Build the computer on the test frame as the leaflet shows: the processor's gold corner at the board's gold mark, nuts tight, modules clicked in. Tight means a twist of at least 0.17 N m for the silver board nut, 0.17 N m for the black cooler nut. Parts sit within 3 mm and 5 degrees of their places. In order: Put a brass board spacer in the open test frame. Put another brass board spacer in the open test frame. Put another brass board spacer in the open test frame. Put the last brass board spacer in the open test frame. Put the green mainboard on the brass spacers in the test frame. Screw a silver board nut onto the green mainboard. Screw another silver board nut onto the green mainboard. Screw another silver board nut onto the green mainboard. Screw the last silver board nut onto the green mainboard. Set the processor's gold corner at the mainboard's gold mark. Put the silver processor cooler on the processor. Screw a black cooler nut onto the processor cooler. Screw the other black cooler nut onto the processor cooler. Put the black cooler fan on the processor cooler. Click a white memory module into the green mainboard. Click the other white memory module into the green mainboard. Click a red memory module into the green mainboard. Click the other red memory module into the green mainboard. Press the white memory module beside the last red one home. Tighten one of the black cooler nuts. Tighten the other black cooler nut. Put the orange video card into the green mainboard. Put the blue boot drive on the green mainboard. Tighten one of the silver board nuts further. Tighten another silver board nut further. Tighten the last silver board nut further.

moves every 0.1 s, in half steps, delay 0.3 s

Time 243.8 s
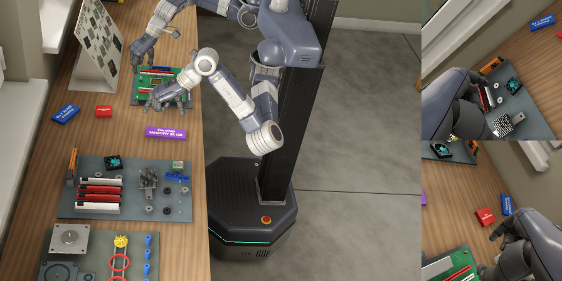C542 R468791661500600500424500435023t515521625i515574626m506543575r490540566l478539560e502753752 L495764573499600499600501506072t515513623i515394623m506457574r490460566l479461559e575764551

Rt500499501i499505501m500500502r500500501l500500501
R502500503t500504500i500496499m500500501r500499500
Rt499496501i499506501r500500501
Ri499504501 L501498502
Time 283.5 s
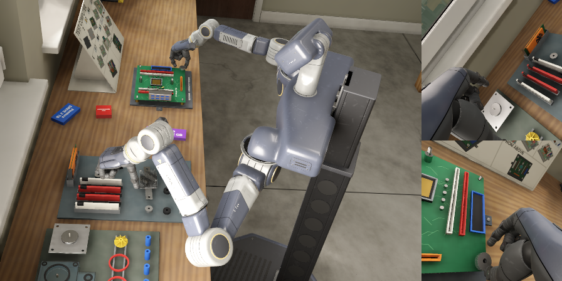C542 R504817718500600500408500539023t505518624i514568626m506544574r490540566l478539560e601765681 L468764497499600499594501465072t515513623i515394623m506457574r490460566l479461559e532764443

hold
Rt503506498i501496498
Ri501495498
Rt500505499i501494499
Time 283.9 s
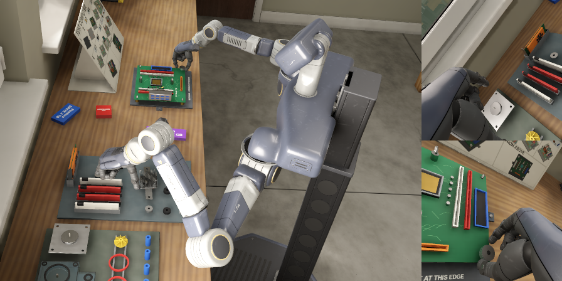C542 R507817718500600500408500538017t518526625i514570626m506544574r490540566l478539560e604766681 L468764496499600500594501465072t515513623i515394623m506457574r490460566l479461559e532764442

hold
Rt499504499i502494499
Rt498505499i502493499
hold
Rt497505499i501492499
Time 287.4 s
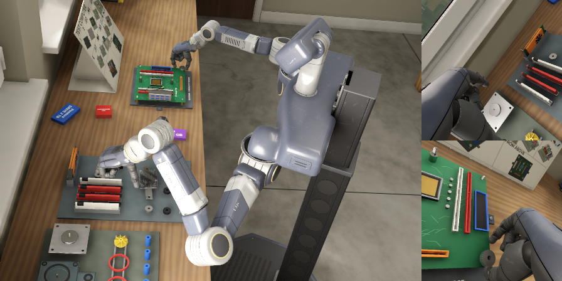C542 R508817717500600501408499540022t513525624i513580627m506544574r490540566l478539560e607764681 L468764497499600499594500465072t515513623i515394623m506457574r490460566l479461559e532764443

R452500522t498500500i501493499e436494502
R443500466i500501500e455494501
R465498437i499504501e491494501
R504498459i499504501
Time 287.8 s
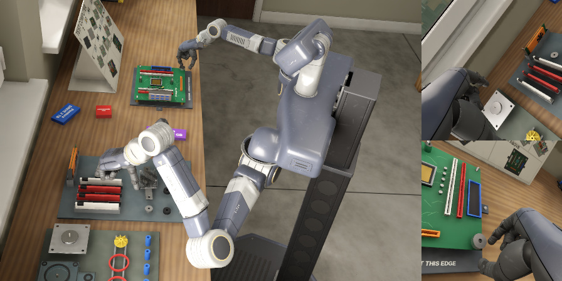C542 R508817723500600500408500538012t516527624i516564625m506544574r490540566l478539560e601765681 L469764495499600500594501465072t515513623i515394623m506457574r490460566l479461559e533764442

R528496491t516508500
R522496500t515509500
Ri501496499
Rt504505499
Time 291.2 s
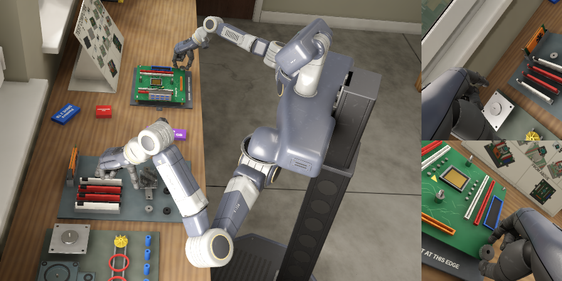C542 R507817718500600500400500502015t515526624i516568626m506544574r490540566l478539560e599768680 L468764496499600500594501465072t515513623i515394623m506457574r490460566l479461559e532764442

Rt501509498i501491498l500500499
R502500499t502525492i503479491m500500497r500500497l501500497
R503500498500502500500t503531488i505474488
R503498498500508500500t502524492i504480492m500500497r500500497
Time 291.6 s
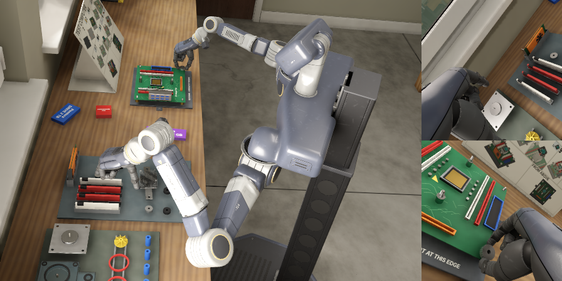C542 R507816718500600500400500502012t515527625i515563626m506544574r490540566l478539560e599767680 L468764496499600500594501465072t515513623i515394623m506457574r490460566l479461559e532764442

R502498499500512500500t502526490i504477490m500500497r500500497l501500497
R501498497500514500500t502529488i505473487m500500497r500500497
R502498499501516502500t503529488m500500497r500500497
R502498499501516502500i505473488m500500497r500500497l500500498
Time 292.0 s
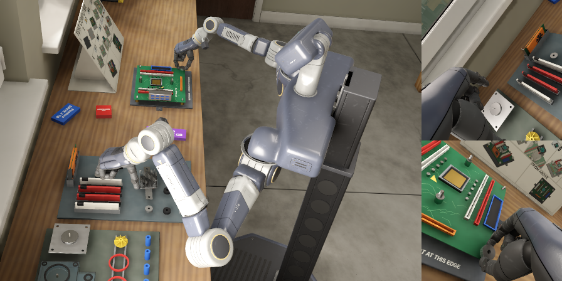C542 R507817718500600500400500507008t515530624i516561625m506544571r490540563l479539557e601767680 L468764496499600500594501465072t515513623i515394623m506457574r490460566l479461559e532764442

R502498499500514500500t505531487i505472486m500500497l500500498
R501498497500508500500t506534485i505468484m500500497r500501497l500500498
Rm500500497l500501498
Ri506469484m500500497
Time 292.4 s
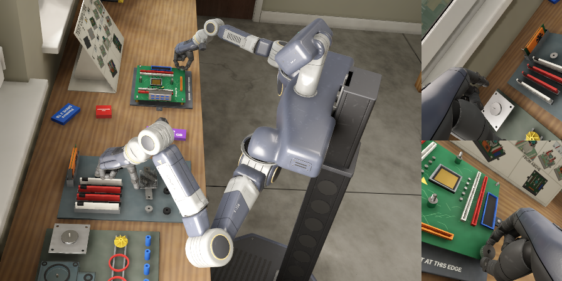C542 R507817718500600500402500518008t514530624i517561625m506544567r490540560l479540554e603767680 L468764496499600500594501465072t515513623i515394623m506457574r490460566l479461559e532764442

Rm500501498r499501499
hold
Rr499501499l500501499
hold
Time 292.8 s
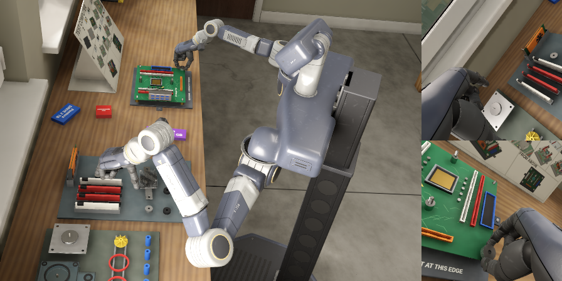C542 R507817718500600500402500521008t513530624i516561625m506545563r490541557l479540552e603767680 L468764496499600500594501465072t515513623i515394623m506457574r490460566l479461559e532764442

hold
Rt508534485r500502499
hold
R502498499500504500500
R502498499500510500500
R502498499500514500500
R502498499500516500500e502486503
R502498499500516500500t509538482i506466482
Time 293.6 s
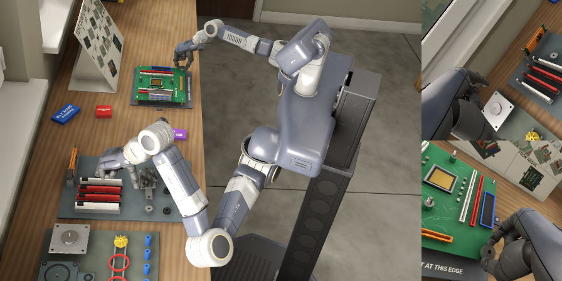C542 R507817718500600500403500524008t513530624i516561625m506545563r490543556l478542551e604767680 L468764496499600500594501465072t515513623i515394623m506457574r490460566l479461559e532764442

R502498499500516500500t510538482
R501498502500514500500
Rt512538482
hold
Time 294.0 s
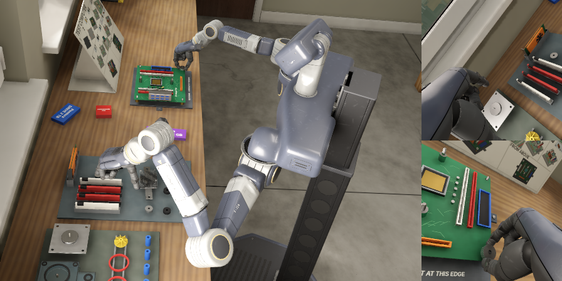C542 R507817718500600500406500535007t511530624i516561625m506545563r490543556l478542551e605764681 L468764496499600500594501465072t515513623i515394623m506457574r490460566l479461559e532764442

hold
hold
R502498499
hold
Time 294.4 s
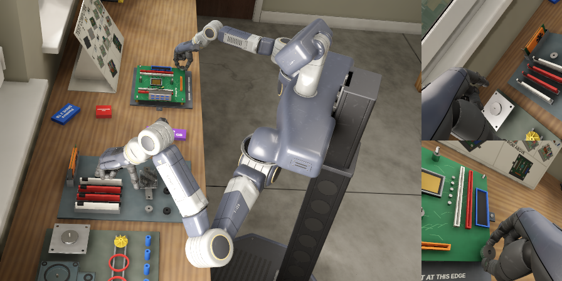C542 R507817718500600500408500538008t512530624i517560625m506545563r490543556l478542551e605764681 L468764496499600500594501465072t515513623i515394623m506457574r490460566l479461559e532764442

Rt512538481i506467482
hold
R502498499500502500500
R502498499500508500500
R502498499500514500500
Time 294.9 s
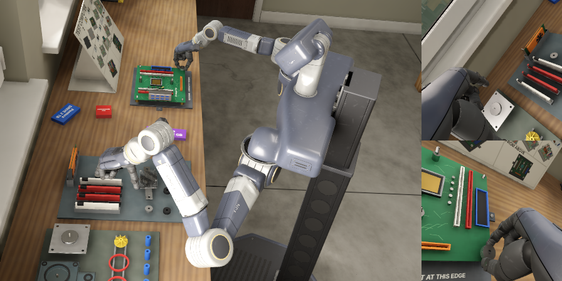C542 R507817718500600500408500538008t513530624i516561625m506545563r490543556l478542551e605764681 L468764496499600500594501465072t515513623i515394623m506457574r490460566l479461559e532764442

R502498499500516500500
R502498499500516500500
R502498499500516500500
R502498499500514500500
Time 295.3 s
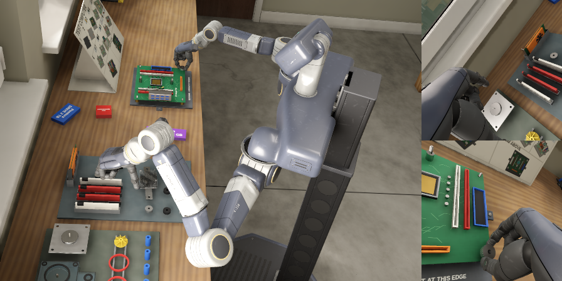C542 R507817718500600500411500546008t514530624i516561625m506545563r490543556l478542551e605763681 L468764496499600500594501465072t515513623i515394623m506457574r490460566l479461559e532764442

R502498499500510500500
hold
Rt512538482i507467483
hold
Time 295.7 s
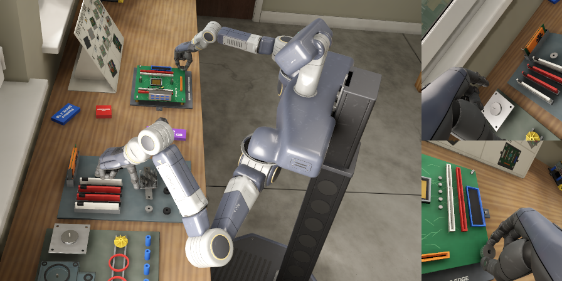C542 R507817718500600499416500554008t514530624i516561625m506545563r490543556l478542551e605762681 L468764496499600500594501465072t515513623i515394623m506457574r490460566l479461559e532764442

hold
hold
hold
hold
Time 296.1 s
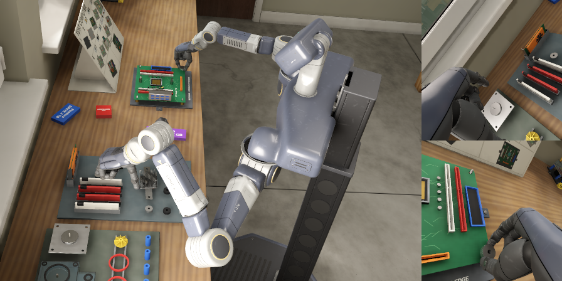C542 R507817718500600500416500554008t516530624i515561625m506545563r490543556l478542551e605762681 L468764496499600500594501465072t515513623i515394623m506457574r490460566l479461559e532764442

hold
hold
R502498499500506500500e494490502
R502498499500514500500
R502498499500518500500
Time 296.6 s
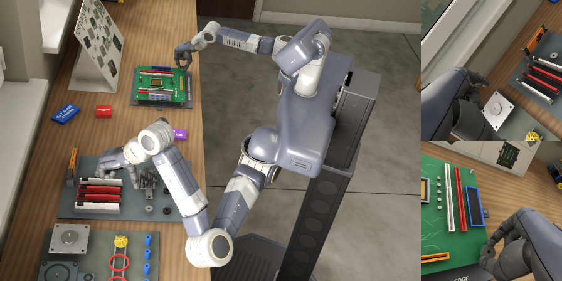C542 R507817718500600499416500554008t517530624i515561625m506545563r490543556l478542551e605762681 L468764496499600500594501465072t515513623i515394623m506457574r490460566l479461559e532764442

R502498499502516499500t508538481i507467483
R502498499502516499500
R502498499501516502500
R503498501501510502500
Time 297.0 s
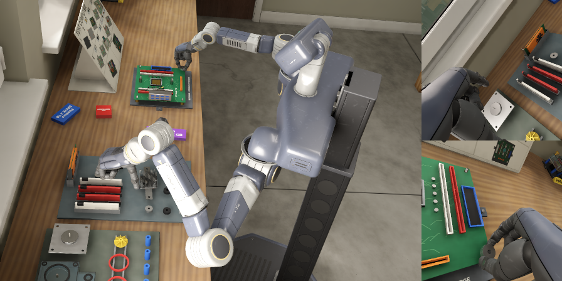C542 R507817718500600499422500562008t517530624i515561625m506545563r490543556l478542551e604760681 L468764496499600500594501465072t515513623i515394623m506457574r490460566l479461559e532764442

R503498501500504500500
hold
hold
hold
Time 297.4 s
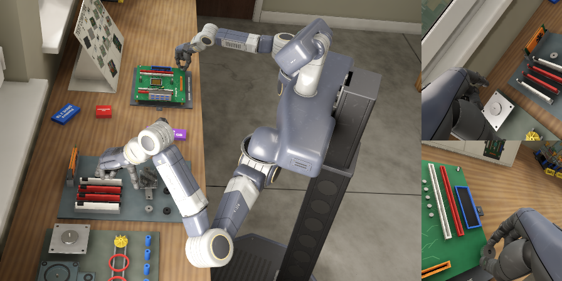C542 R507817718499600500427499568008t516530624i516561625m506545563r490543556l478542551e604759681 L468764496499600500594501465072t515513623i515394623m506457574r490460566l479461559e532764442

hold
hold
R503498501
hold
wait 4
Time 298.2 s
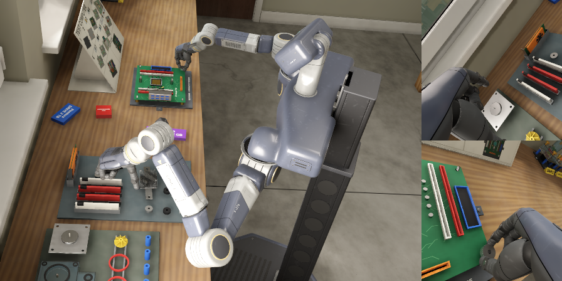C542 R507817718500600500427500568008t516530624i516561625m506545563r490543556l478542551e604759681 L468764496499600500594501465072t515513623i515394623m506457574r490460566l479461559e532764442

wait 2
Rt504520493i503482493
Rt499500500i500499500
Rt500499500i500501500
Rt501498500i500502500
Rt501497500i500503500
Rt500494500i499506500m500500502r500499502l500499501
Rt499495500i499506500m500498506r500496503l501497503
Rt499498500i499504500m500499504r500499505l501498505
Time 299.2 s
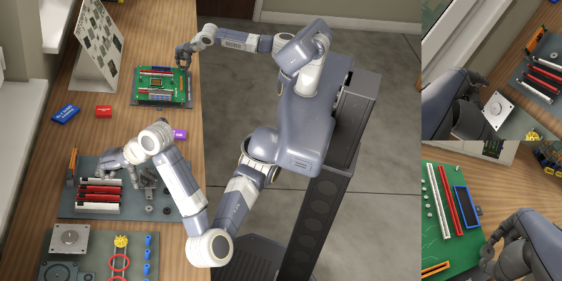C542 R508817718500600500427500569012t516527624i516564625m506545563r490543556l478542551e604759681 L468764496499600500594501465072t515513623i515394623m506457574r490460566l479461559e532764442

Ri500501500m500499507r500499504
Rm500500505r500500507l500500503
Rt500501500m500500505l500501503
Rl500500504
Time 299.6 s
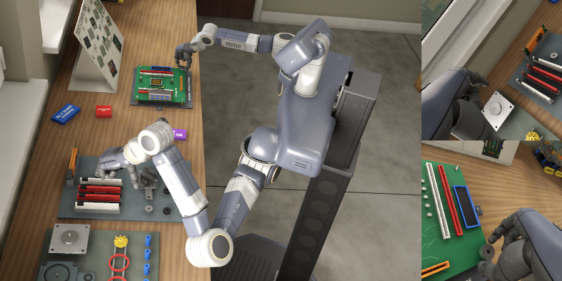C542 R508817718500600500427500569019t515523624i515570625m506544568r490541560l479539555e604759681 L468764496499600500594501465072t515513623i515394623m506457574r490460566l479461559e532764442

Rm500500502l500500502
Rl500500501
Rl501500501
hold
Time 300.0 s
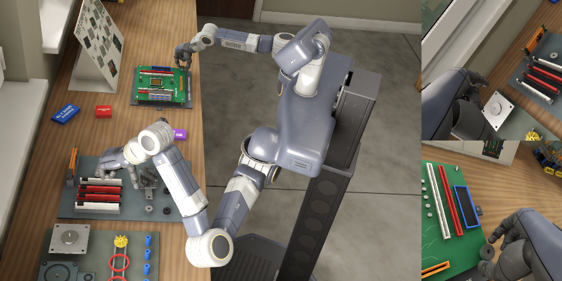C542 R508817718500600500427500569017t515524624i515570625m506543574r490540566l478539559e604759681 L468764496499600500594501465072t515513623i515394623m506457574r490460566l479461559e532764442

hold
R502498499500488500500
R502498499500474500500
R503498501500468500500
R503498501500468500500e502510499
R502500499500468500500
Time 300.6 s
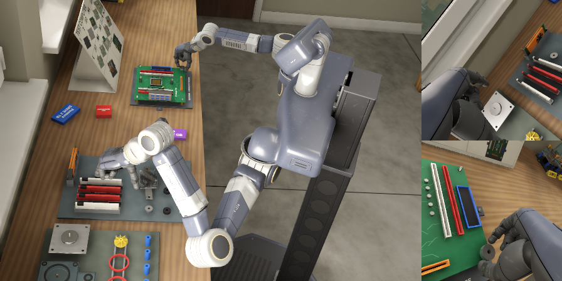C542 R508817718500600500421500561017t515524624i515570625m506543574r490540566l479539560e605761681 L468764496499600500594501465072t515513623i515394623m506457574r490460566l479461559e532764442

R500498500500468500500
R500498500500468500500
R502498499500468500500
R502500499501468502500
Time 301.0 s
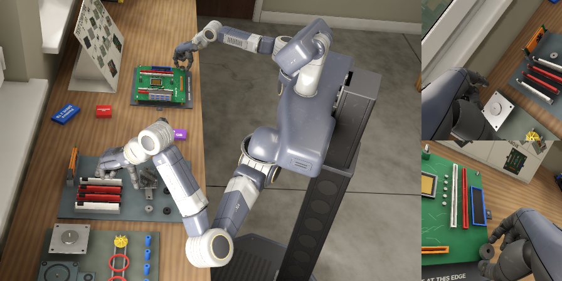C542 R508817718500600500408500540017t515524624i515570625m506543574r490540566l479539560e605763681 L468764496499600500594501465072t515513623i515394623m506457574r490460566l479461559e532764442

R502500499501468502500e483508499
R502498499500470500500
R502498499500472500500
R502500499500482500500
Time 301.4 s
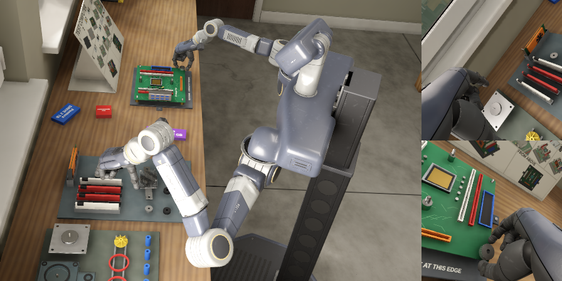C542 R508817718500600500401500516017t515524624i515570625m506543574r490540566l479539560e602766680 L468764496499600500594501465072t515513623i515394623m506457574r490460566l479461559e532764442

hold
hold
R503498501500500500500
hold
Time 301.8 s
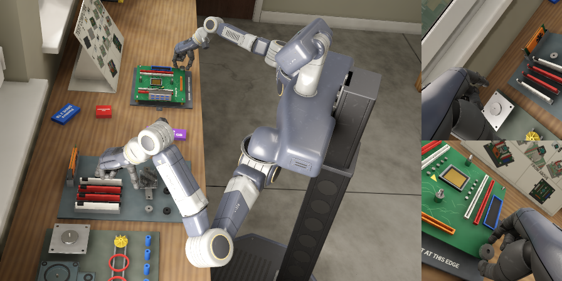C542 R507817718500600500400500503017t515524624i515570625m506543574r490540566l479539560e600767680 L468764496499600500594501465072t515513623i515394623m506457574r490460566l479461559e532764442

hold
hold
hold
hold
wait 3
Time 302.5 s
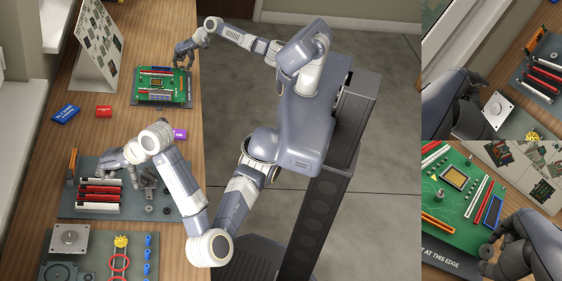C542 R508817718500600500400500502017t515524624i515570625m506543574r490540566l479539560e599767680 L468764496499600500594501465072t515513623i515394623m506457574r490460566l479461559e532764442

hold
R501498497t500505500i500495500
R502498496
Ri500495500
Rt499505500i500494500
Ri500495500
Rt500501500i500498500
Rt501514496i502485495m500500499r500500499l500500499
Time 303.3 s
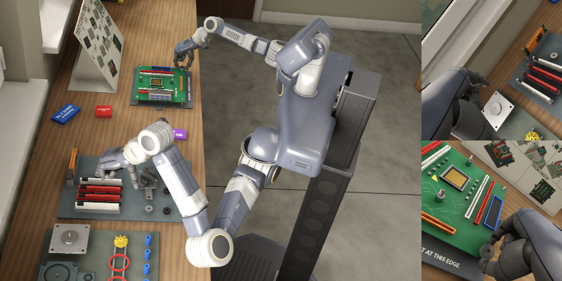C542 R508817718500600500400500502010t515528625i515564626m506543574r490540566l479539560e600767680 L468764496499600500594501465072t515513623i515394623m506457574r490460566l479461559e532764442

Rt503529488i505472487m500500497r500500497l500500497
R502500499500506500500t505538481i508464480
R502498499500514500500t505537482i507465481m500500497r500500497
R501498497500516500500t505538482i506464481m500500497r500500497l501501498
R502498499500516500500m500500497l501501498
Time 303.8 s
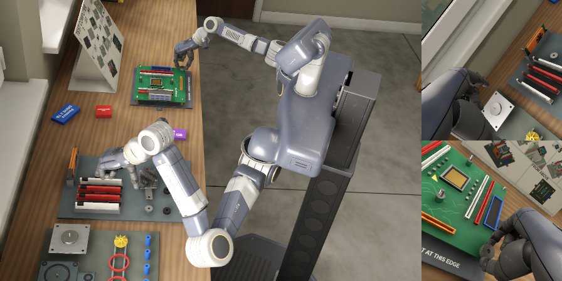C542 R508817718500600500400500504007t515531624i517561625m506544572r490540563l479539557e600767680 L468764496499600500594501465072t515513623i515394623m506457574r490460566l479461559e532764442

R503498501500516500500t507538482m500500497r500500497l501501498
R501498502500514500500m500500497r500500497l500500498e506492501
R503498501500510500500
Rt510538481m500500497r500501497l500500498
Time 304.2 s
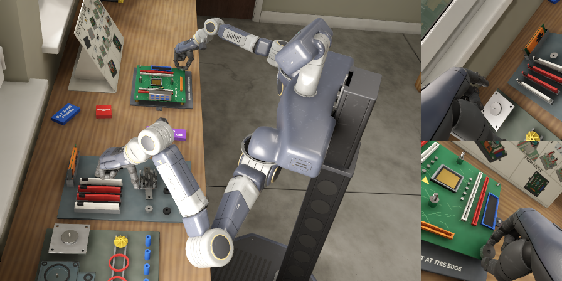C542 R507817718500600500401500517007t512531624i516561625m507544568r490540561l479540555e602767680 L468764496499600500594501465072t515513623i515394623m506457574r490460566l479461559e533764442

hold
hold
Rt511538482m500501498r499501499l500501499
hold
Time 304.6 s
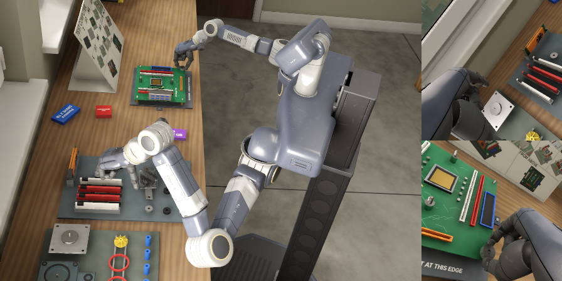C542 R508817718500600500402500521007t512531624i516561625m507544565r490541557l479540552e603766681 L468764496499600500594501465072t515513623i515394623m506457574r490460566l479461559e532764442

hold
Rr500502499l500501499
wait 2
R500498500500508500500
R501498502500514500500t512538481i507465481
R503498501500516500500
R503498501501518502500
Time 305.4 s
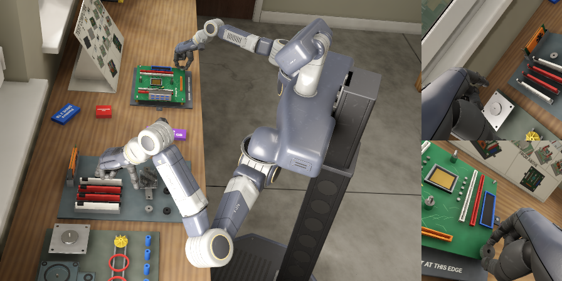C542 R507817718500600500403500523007t512531624i516561625m507545563r490543556l478542551e603766681 L468764496499600500594501465072t515513623i515394623m506457574r490460566l479461559e532764442

R503498501500518500500
R503498501500516500500e498484504
hold
hold
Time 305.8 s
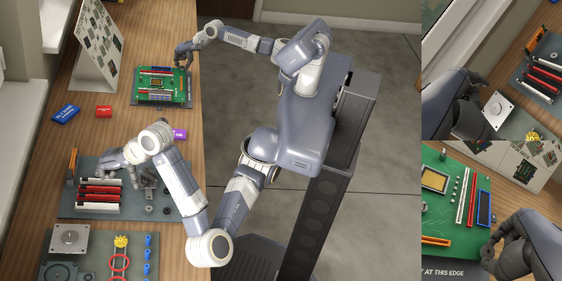C542 R508817718500600500406500534007t513531624i516561625m507545563r490543556l478542551e605764681 L468764496499600500594501465072t515513623i515394623m506457574r490460566l479461559e532764442

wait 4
Rt512539481i507465482
hold
hold
R500498500500508500500
R500498500500514500500t513538481
R502498499500516500500
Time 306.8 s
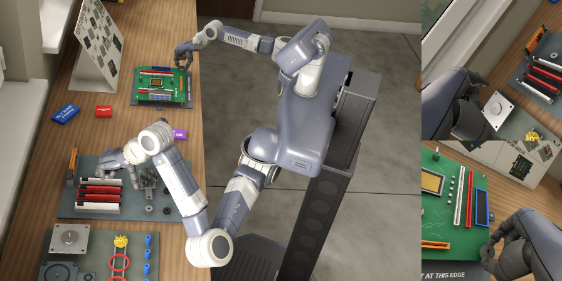C542 R508817718500600500407500537007t514531624i516562625m507545563r490543556l478542551e605763681 L468764496499600500594501465072t515513623i515394623m506457574r490460566l479461559e532764442

R502498499500518500500
R502498499500518500500
R502498499500516500500
R502498499500512500500
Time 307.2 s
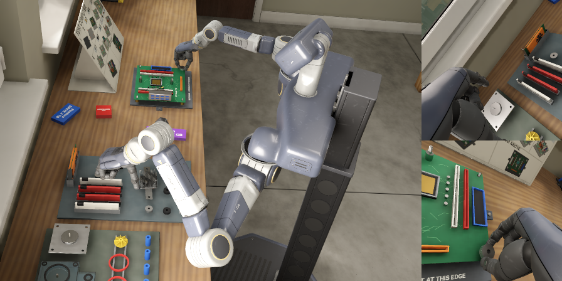C542 R508817718500600500411500546007t514531624i516561625m507545563r490543556l478542551e605761681 L468764496499600500594501465072t515513623i515394623m506457574r490460566l479461559e532764442

hold
hold
Rt514539480
hold
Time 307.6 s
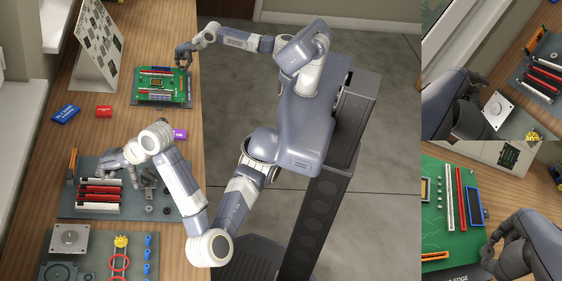C542 R508817718500600500416500554007t514531624i516561625m507545563r490543556l478542551e605761681 L468764496499600500594501465072t515513623i515394623m506457574r490460566l479461559e532764442

hold
R500498500
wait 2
R502498499500508500500
R502498499500514500500
R501498502502518499500
R500498500502518499500e491484501
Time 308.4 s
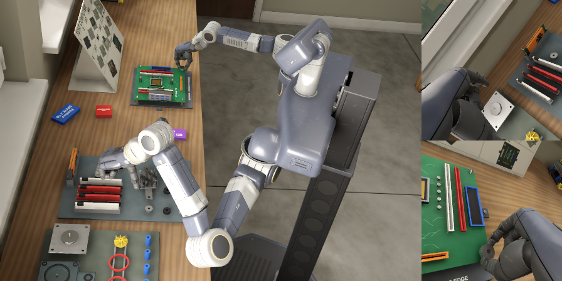C542 R508817718500600499417500555007t514531624i516562625m507545563r490543556l478542551e605760681 L468764496499600500594501465072t515513623i515394623m506457574r490460566l479461559e532764442

R502498499500518500500
R502498499500516500500
R500498500500512500500
hold
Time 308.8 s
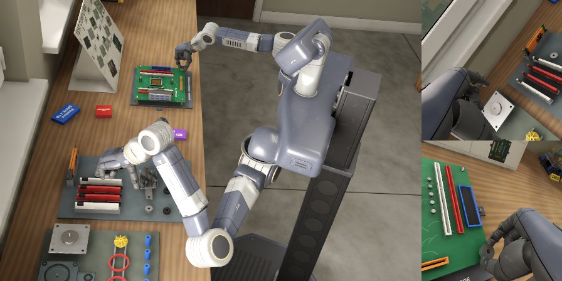C542 R508817718500600500424500565008t514530624i516561625m507545563r490543556l478542551e604758682 L468764496499600500594501465072t515513623i515394623m506457574r490460566l479461559e532764442

Rt516539480i507466482
hold
hold
Ri507467483
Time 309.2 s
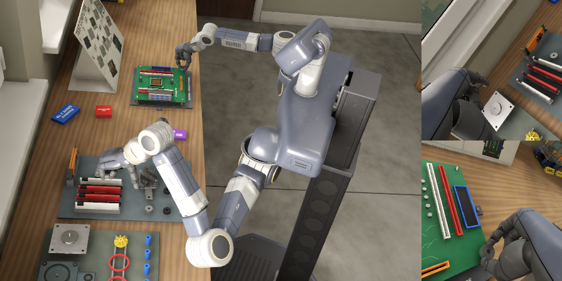C542 R508817718500600500427500568008t514530624i516561625m507545563r490543556l478542551e603758682 L468764496499600500594501465072t515513623i515394623m506457574r490460566l479461559e532764442

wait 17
Rt514538481i506468484
Rt508519493i502484494
Rt500499500i499500500
Rt500498500i499502500
Rt501498500i500503500
Rt501498500i500504500
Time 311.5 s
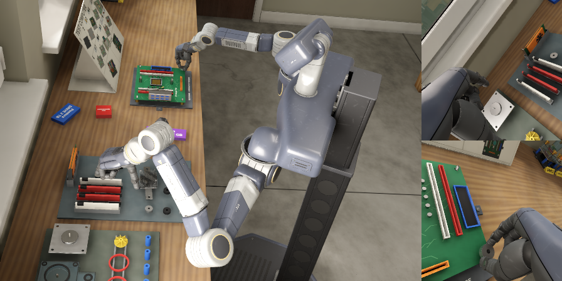C542 R508817718500600500427500568009t515529624i516562625m507545563r490543556l478542551e603758682 L468764496499600500594501465072t515513623i515394623m506457574r490460566l479461559e532764442

Rt501495500i500506500m500499503r500498502l500499502
Rt501496500m500499505r500499504l500499503
Rt501498500i500503500m500499508r500498507l501498506
Rt500501500m500499507l501499503
